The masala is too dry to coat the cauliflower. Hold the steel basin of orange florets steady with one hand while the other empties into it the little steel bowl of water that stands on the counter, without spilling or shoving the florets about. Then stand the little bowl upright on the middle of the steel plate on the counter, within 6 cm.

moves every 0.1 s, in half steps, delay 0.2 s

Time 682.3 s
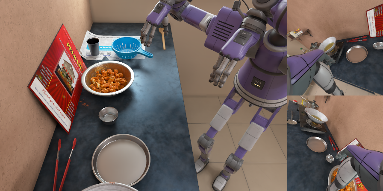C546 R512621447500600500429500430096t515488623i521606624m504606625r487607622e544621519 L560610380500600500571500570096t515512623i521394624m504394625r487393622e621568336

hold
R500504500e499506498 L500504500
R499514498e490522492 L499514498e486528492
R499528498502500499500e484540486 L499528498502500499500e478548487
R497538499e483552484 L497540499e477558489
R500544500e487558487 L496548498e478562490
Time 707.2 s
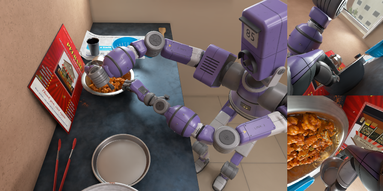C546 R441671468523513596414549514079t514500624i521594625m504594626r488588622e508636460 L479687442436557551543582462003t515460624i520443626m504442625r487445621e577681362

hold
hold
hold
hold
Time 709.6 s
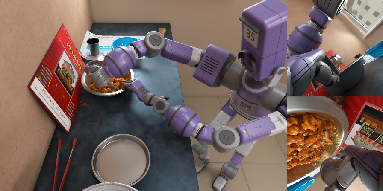C546 R441671468523513596414549514079t515500624i521594625m504594626r488588622e508636460 L479687442436557551543582462003t515460624i520443626m504443625r487445621e577681362

hold
hold
hold
hold
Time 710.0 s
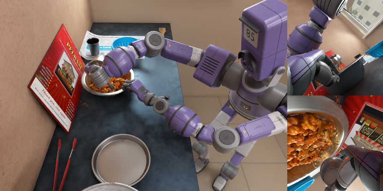C546 R441671468523513596414549514079t515500624i521594625m504594626r488588622e508636460 L479687442436557551543582462003t515460624i520443626m504443625r487445621e577681362

hold
hold
Ri500488501m499497500r500499500
hold
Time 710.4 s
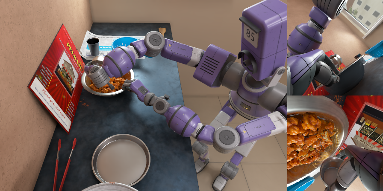C546 R441671468523513596414549514079t515500624i521594625m504594626r488588622e508636460 L479687442436557551543582462003t515460624i520443626m504443625r487445621e577681362

hold
hold
hold
hold
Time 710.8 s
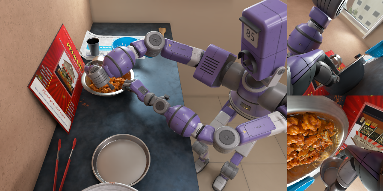C546 R441671468523513596414549514079t515500624i522594625m504594626r487588622e508636460 L479687442436557551543582462003t515460624i520443626m504443625r487445621e577681362

hold
hold
R499500503496500500500 Lt500493498m501503499
R500500504488500500500 Lt500497499i500503499m500501499r500501500
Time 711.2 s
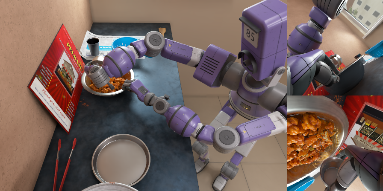C546 R441671468523513596414549514079t515500624i522594625m504594626r487588622e508636460 L479687442436557551543582462003t515460624i520443626m504443625r487445621e577681362

R501498509477500500500 Lt500501500i500499500m500499500r500499500
R499496514468500501500 Lt500501500
R500492516464500503500 Lt500502500i500498500m500498500r500498500
R500488516464500503500 Lt500502500i500498500m500497500r500497500
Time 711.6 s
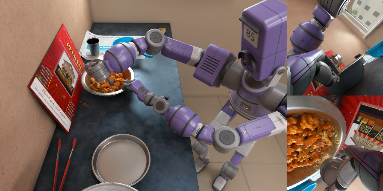C546 R441672470523529593414550505079t515500624i522594625m504594626r487588622e510635466 L479687442436557551543582462005t515462624i521441626m504442625r487444622e577681362

R500488516464500503500 Lt500504500i500496500m500496500r500496500
R500488516464500503500 Lt500511500i500490499m500491500r500489500
R502490515463500501500 L507494496t500516500i500486499m500487500r501489500
R502490515463500501500 L514486489i500489500m500490501r501490500
